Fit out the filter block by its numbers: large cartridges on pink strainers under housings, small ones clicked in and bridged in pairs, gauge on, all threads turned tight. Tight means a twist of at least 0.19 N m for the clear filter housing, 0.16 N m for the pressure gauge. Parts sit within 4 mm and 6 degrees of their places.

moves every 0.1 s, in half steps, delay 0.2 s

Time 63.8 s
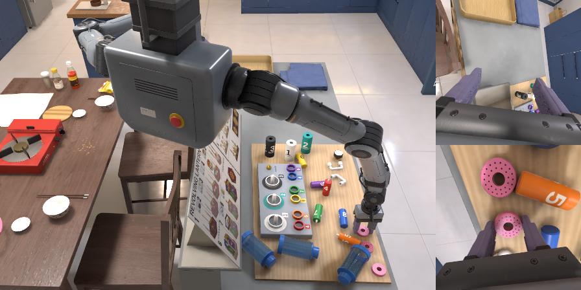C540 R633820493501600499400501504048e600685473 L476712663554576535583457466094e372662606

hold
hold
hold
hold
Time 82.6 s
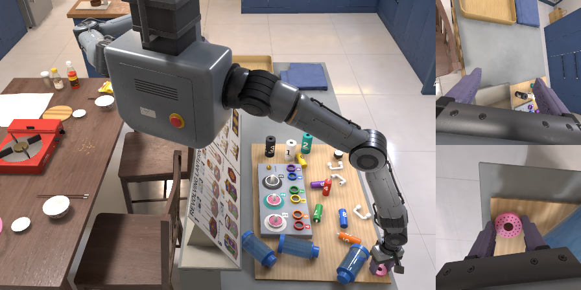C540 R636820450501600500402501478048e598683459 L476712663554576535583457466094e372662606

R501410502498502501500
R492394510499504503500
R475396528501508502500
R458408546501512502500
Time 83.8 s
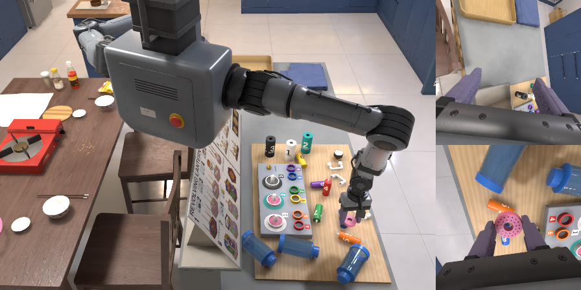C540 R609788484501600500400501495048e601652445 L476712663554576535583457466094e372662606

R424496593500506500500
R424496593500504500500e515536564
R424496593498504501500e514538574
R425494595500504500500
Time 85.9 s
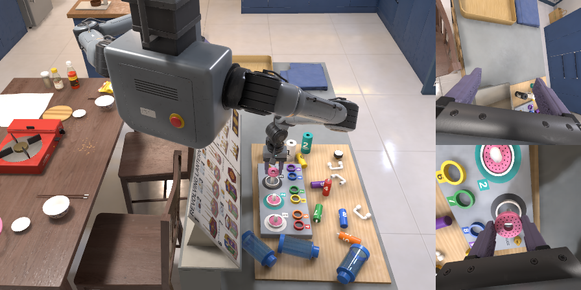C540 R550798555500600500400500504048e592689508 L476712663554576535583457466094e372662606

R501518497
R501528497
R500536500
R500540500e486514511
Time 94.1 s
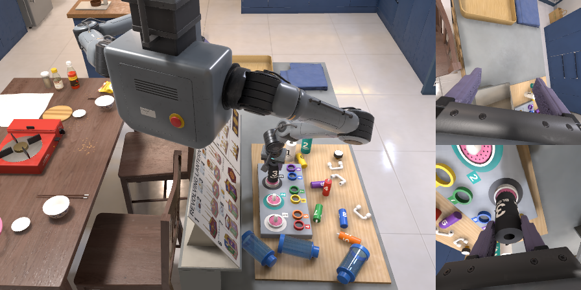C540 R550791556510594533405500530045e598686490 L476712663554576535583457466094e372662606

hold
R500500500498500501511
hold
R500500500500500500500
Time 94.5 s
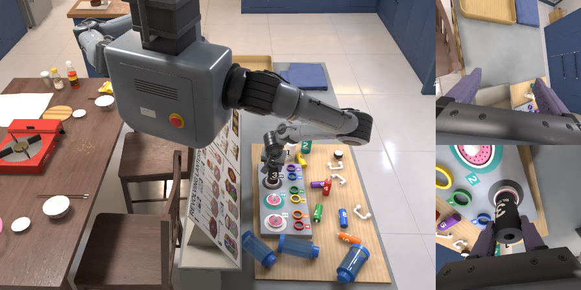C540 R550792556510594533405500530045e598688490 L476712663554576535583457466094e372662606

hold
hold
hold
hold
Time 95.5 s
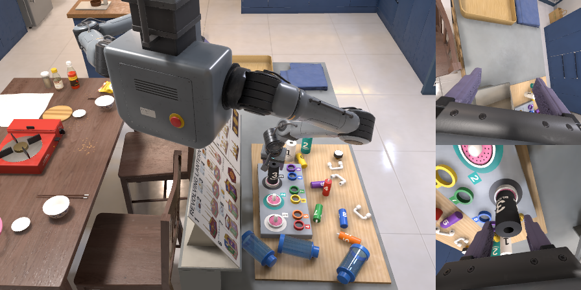C540 R550787555510594533405499530056e599685489 L476712663554576535583457466094e372662606

R543466568499488498500e505478527
R552492590500486500500e497488540
R554506593500486500500
R554510593500486500500
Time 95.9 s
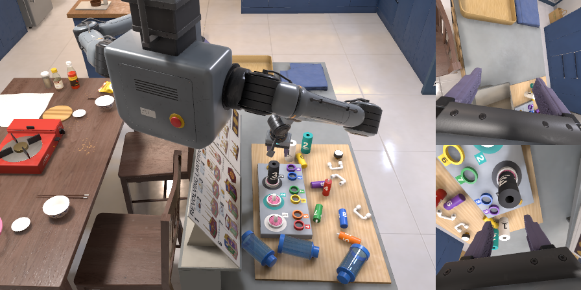C540 R555773562508594533403500524056e602678491 L476712663554576535583457466094e372662606

R554510593500488500500
R554514593500488500500e483502556
R551522588500486500500e478504559
R539542570502488499500e474514552
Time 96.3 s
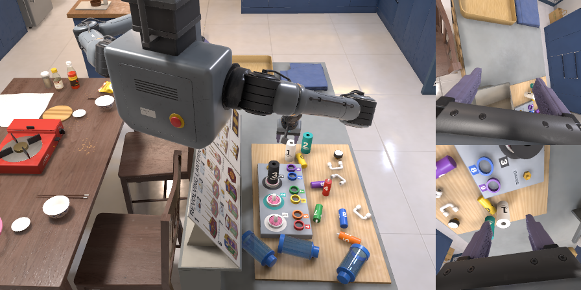C540 R567775583505594533401500514062e600678501 L476712663554576536583457466094e372662606

R523560547502492499500
R509560525
R502546511500498500500
R502526503
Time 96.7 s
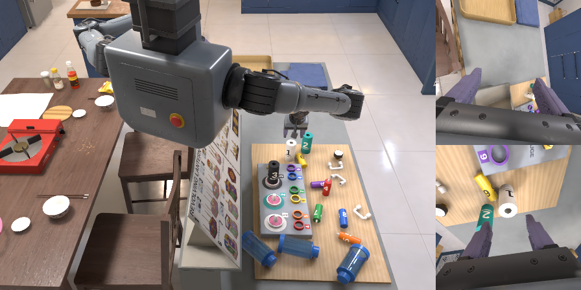C540 R576784599502594534400500505062e594681512 L476712663554576536583457466094e372662606

hold
hold
hold
hold
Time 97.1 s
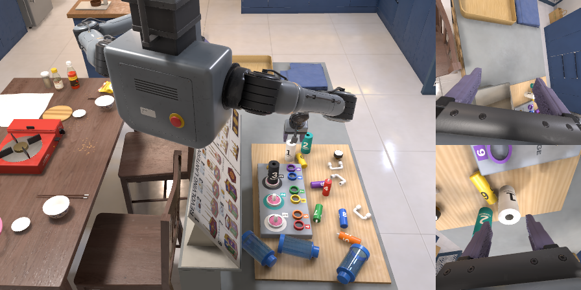C540 R576790600501594534400500504062e591685515 L476712663554576535583457466094e372662606

hold
R498526504
R496552509
R495558510
R501548509502500499477
R503528505
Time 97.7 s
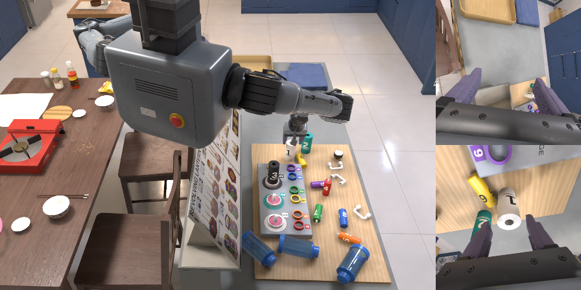C540 R576796601501594534400500504062e589688517 L476712663554576535583457466094e372662606

R500512500
hold
hold
hold
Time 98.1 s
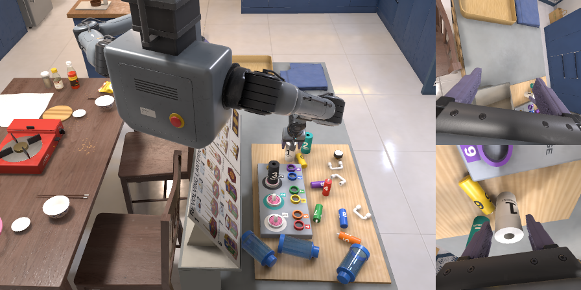C540 R576803602501594535400500504061e584692519 L476712663554576535583457466094e372662606

hold
hold
R500474500499500498494
R500444500499496498500e529466493
R502420499497486495500e536448494
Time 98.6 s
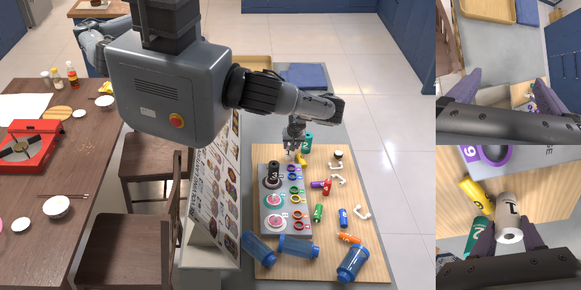C540 R576803602501594535400500504045e584692519 L476712663554576535583457466094e372662606

R499410491492470491500e536440496
R493408478486450485500
R490416461481434481500
R483438435481424481500
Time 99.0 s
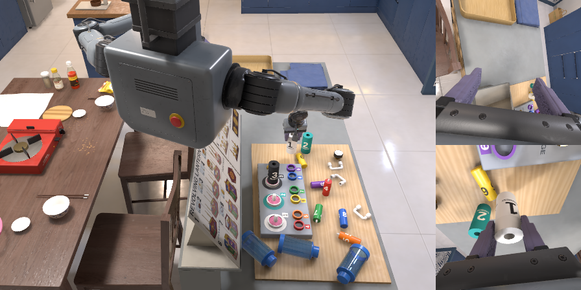C540 R576787601502595532400504492045e592682517 L476712663554576535583457466094e372662606

R476464413479418482500
R471484398479416485500e523462476
R471494395481416488500e518468479
R472498392480416491500
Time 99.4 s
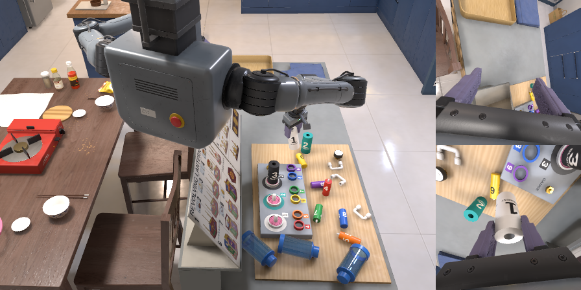C540 R572773588501598520421513440045e598670515 L476712663554576535583457466094e372662606

R470498393480416494500
R470496393479416497500
R470494393481416500500
R472496392481416503500e510484482
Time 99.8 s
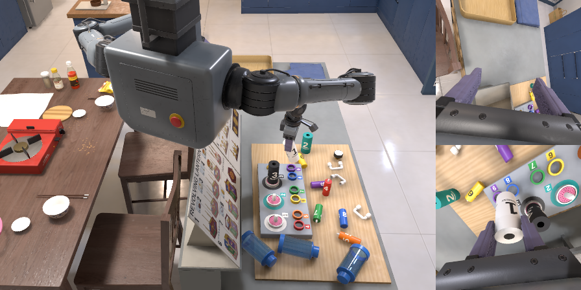C540 R566772565500600506473506404045e602664509 L476712663554576535583457466094e372662606

R472496392480416506500e508486486
R471494395482418509500e505494482
R471492395481418512500e505494485
R471492395481418515500e504496488
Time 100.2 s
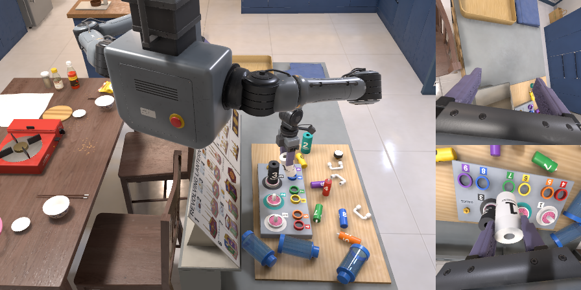C540 R560771541500600491536492407045e604661505 L476712663554576535583457466094e372662606

R471492398480418517500e504500491
R472496397482420521500e501506487
R474502403483426522500e501510490
R479528421486442519500e497530495
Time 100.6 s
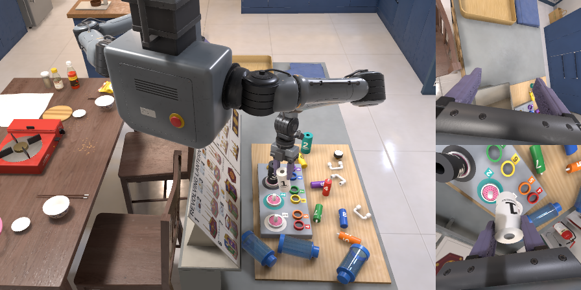C540 R553769518499597477585488448045e605660501 L476712663554576535583457466094e372662606

R485552446490458514500e490552495
R491556470495476508500e490548495
R498546489499490503500e491536494
R502526499
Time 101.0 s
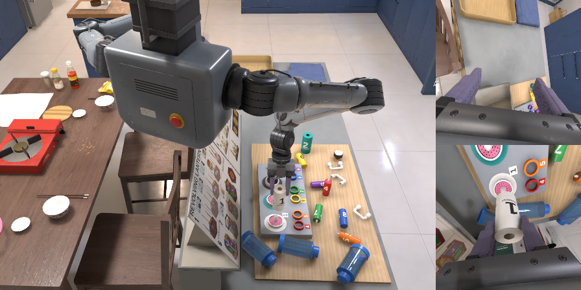C540 R549775501499594466600498492045e604667500 L476712663554576535583457466094e372662606

R500510500
hold
hold
R498504504
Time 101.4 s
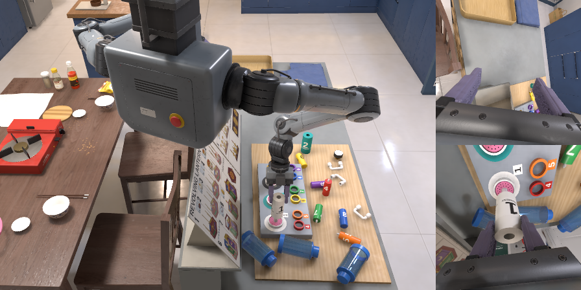C540 R548781499499594466600499496045e603672499 L476712663554576535583457466094e372662606

R497508507498500501500
R499512506
R499514503
R500524500
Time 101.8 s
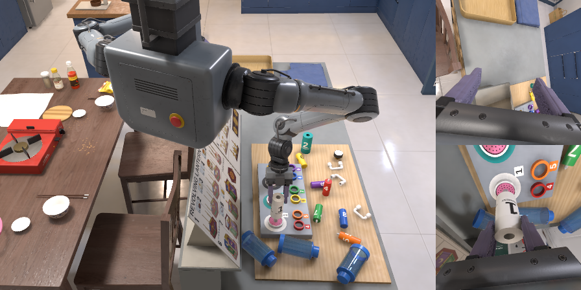C540 R548783500499594465600500496045e602673500 L476712663554576535583457466094e372662606

R500534500
R500536500
R500532500
R500518500
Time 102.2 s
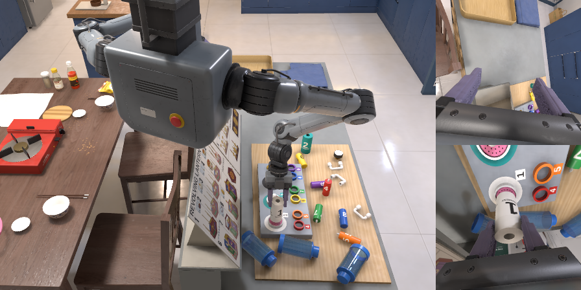C540 R548789500499594465600500496045e601676501 L476712663554576535583457466094e372662606

hold
hold
R500502500501500502511
hold
hold
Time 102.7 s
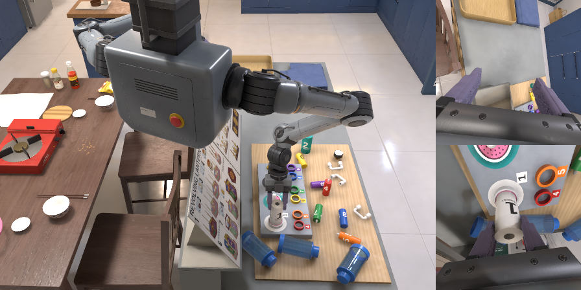C540 R548792500499594465600500496045e600678502 L476712663554576535583457466094e372662606

hold
hold
hold
hold
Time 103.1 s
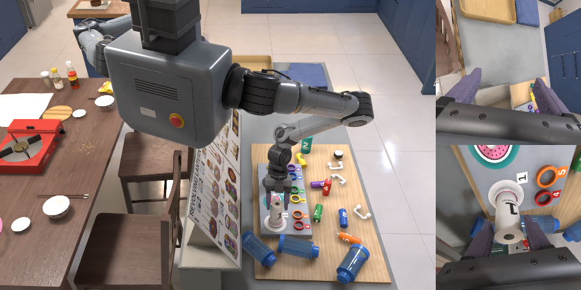C540 R548792500498594466600500496056e600678501 L476712663554576535583457466094e372662606

hold
R499472506
R500444512502502499500
R506424525502510496500
R511418536505520492500
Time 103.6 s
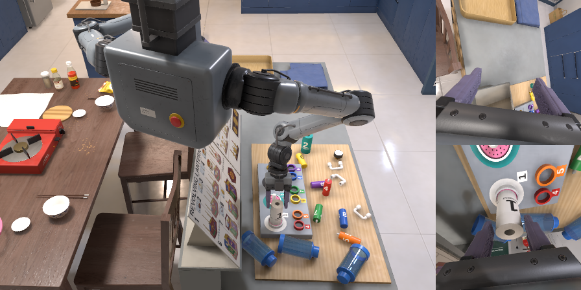C540 R547788501498594466600500496056e600677501 L476712663554576535583457466094e372662606

R521436555511538488500
R531464571518554484506e513466483
R539488580522566482500e509476485
R542500589523574483500
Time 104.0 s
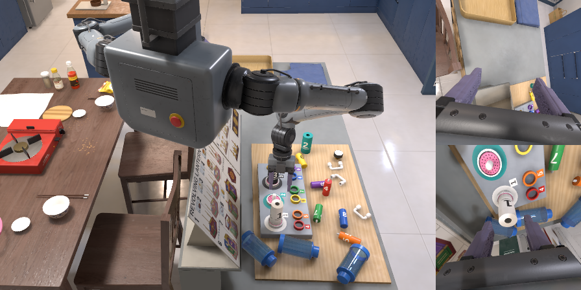C540 R551773511498596473596495474056e604668498 L476712663554576535583457466094e372662606

R543506591525576487500
R543508591525576491500
R543506591526576496500
R543504591527576497500
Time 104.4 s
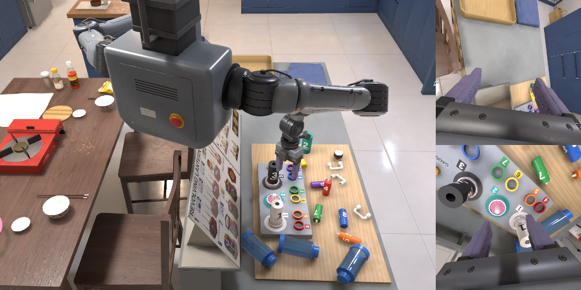C540 R560773530499600491567494426062e606664494 L476712663554576535583457466094e372662606

R544506588527576502500e501502487
R542506589528576506500e500502496
R543504591527576509500
R543504591526576514500
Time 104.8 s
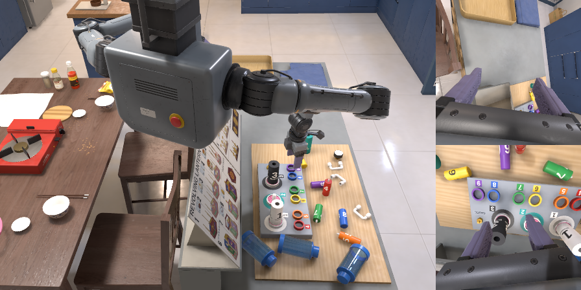C540 R570775550500599511515511402062e606665491 L476712663554576535583457466094e372662606

R542504589526574519500
R542502589527574521500
R541502590527572523500
R542504589527570528500
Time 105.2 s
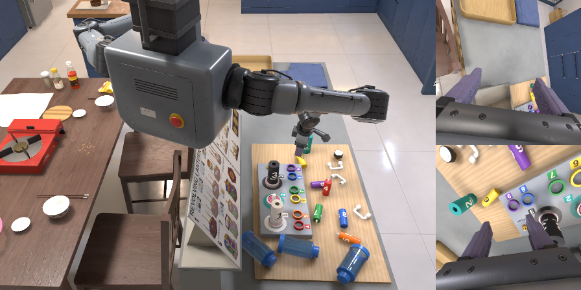C540 R580775570501595530457528414062e605668491 L476712663554576535583457466094e372662606

R542502589529570531500e490526514
R542502589529568534500
R542506589528564537500
R536518584526560538500
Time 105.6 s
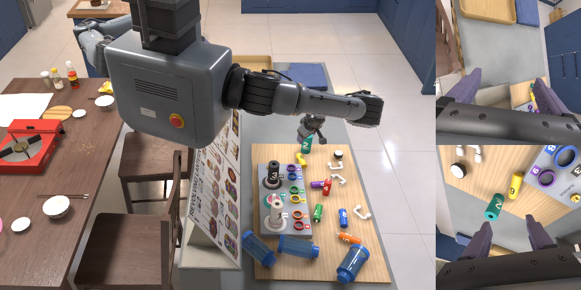C540 R589776590502587549414527456062e603674493 L476712663554576535583457466094e372662606

R527534573521548534500
R517550560517534527500
R510552541510520515500
R502544522504508507500
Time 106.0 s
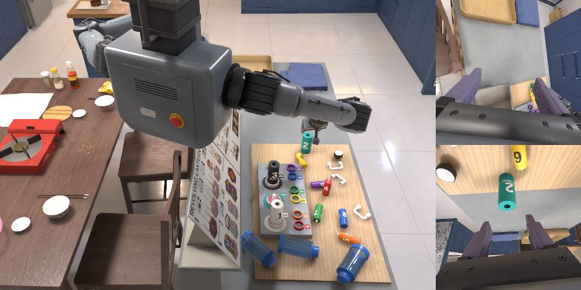C540 R597781607503578562400505498062e598683499 L476712663554576536583457466094e372662606

R500524512
hold
hold
hold
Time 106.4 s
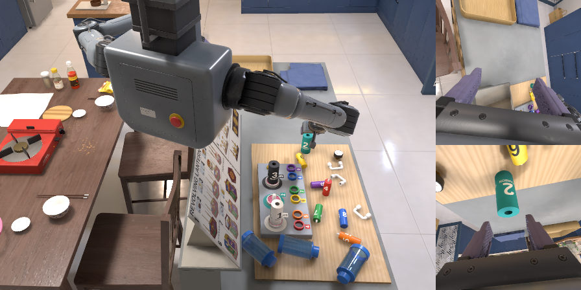C540 R598789612503576565400500504062e592691506 L476712663554576535583457466094e372662606

hold
hold
R497520507500502500500
R496538512498502501500e477516531
R495548515
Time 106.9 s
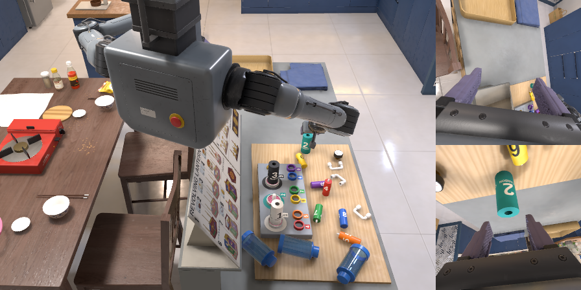C540 R598789612503576565400500504062e592691506 L476712663554576535583457466094e372662606

R502546518
R500544514499500498500
R499532513
R502518506
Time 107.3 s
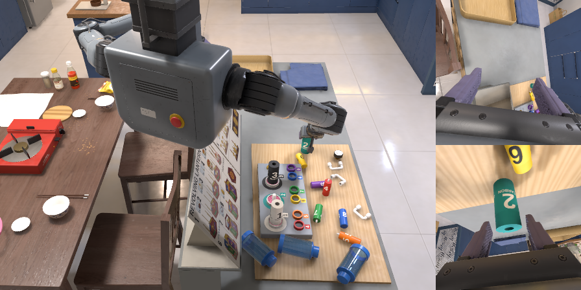C540 R597800615503577564400500505062e585696513 L476712663554576535583457466094e372662606

hold
hold
R500498500500500500478
R500500500
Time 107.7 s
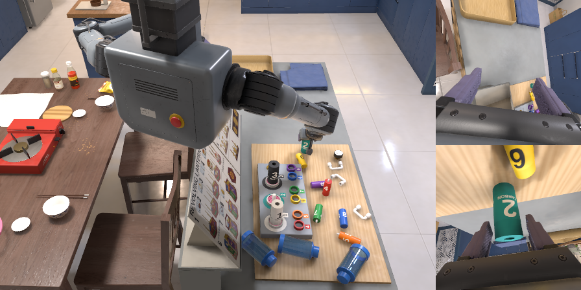C540 R597803616503577564400500505062e580699517 L476712663554576535583457466094e372662606

R501502502
hold
hold
hold
hold
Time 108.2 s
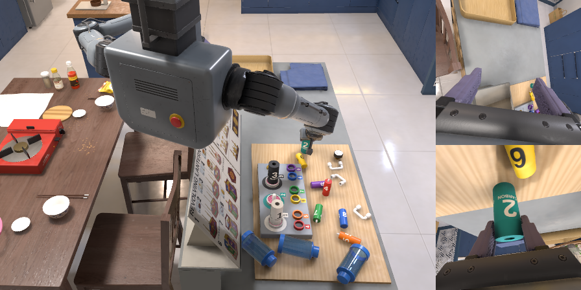C540 R597803617503577564400500505045e580699518 L476712663554576535583457466094e372662606

R499502498500500500493
R499502498500500500504
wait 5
R499474498
R499444498497498499500
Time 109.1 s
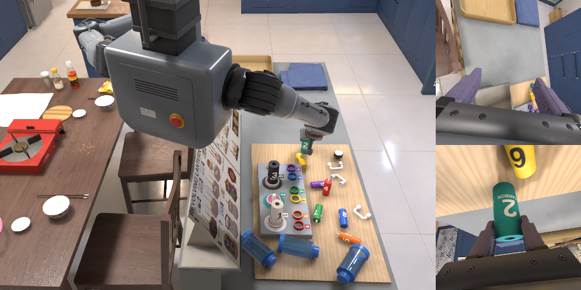C540 R597803617503577564400500505045e580699517 L476712663554576535583457466094e372662606

R503418498493488493500
R497408495487474487500e555428486
R487410482478460483500
R482418469473448479500
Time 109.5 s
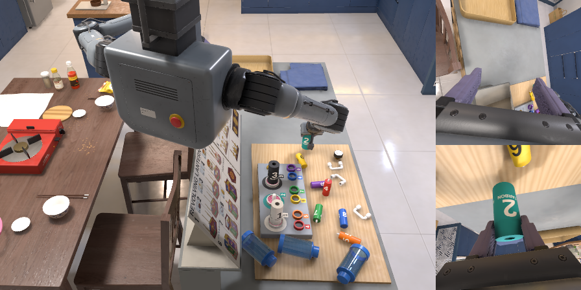C540 R597793616503578562400503501045e588693513 L476712663554576535583457466094e372662606

R471438447471438480500
R460458429470434483500
R451478415472432485500
R449492409474430488500e513458499
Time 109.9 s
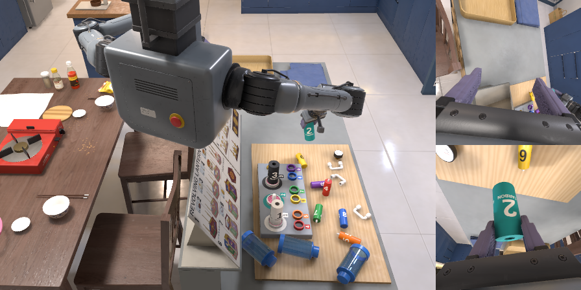C540 R593775609495588546408514463045e597676512 L476712663554576535583457466094e372662606

R447498406475430494500e510464501
R448496407476430496500e507470503
R448496407477428501500e503476508
R448494407480428506500e502480511
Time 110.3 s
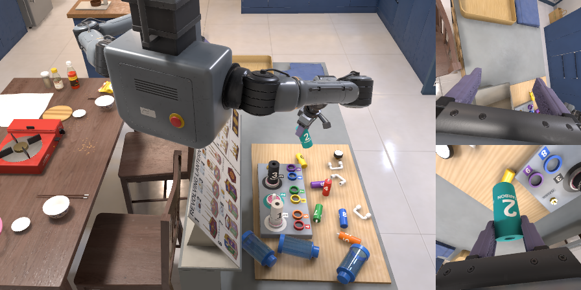C540 R582773590485596523440509421045e600667510 L476712663554576535583457466094e372662606

R448494407480428510500
R448494407481428515500
R448492410483428518500
R448492407485430521500
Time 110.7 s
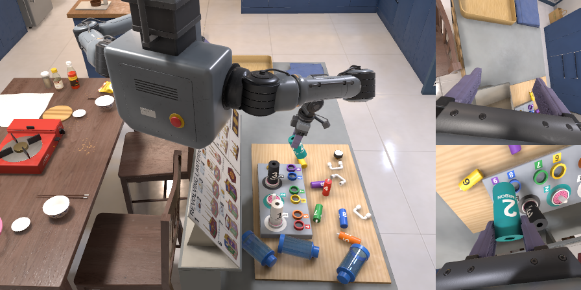C540 R571771569477597497489495401045e601662511 L476712663554576535583457466094e372662606

R448492407486432526500
R449492409486434530500e492496521
R452496412488436534500
R455502415488440534500
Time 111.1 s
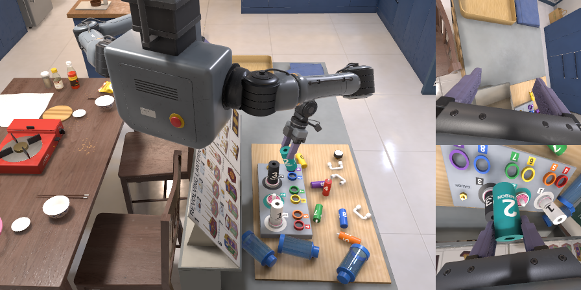C540 R560770549470591472543486411045e600661513 L476712663554576535583457466094e372662606

R462526429490452530500
R471550450493466526500
R485556472495480515500
R494548490499492506500
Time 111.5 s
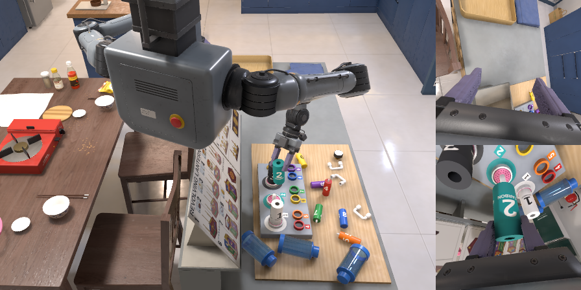C540 R550772531466580451579495439045e598664518 L476712663554576535583457466094e372662606

R499526498
R502508499
hold
hold
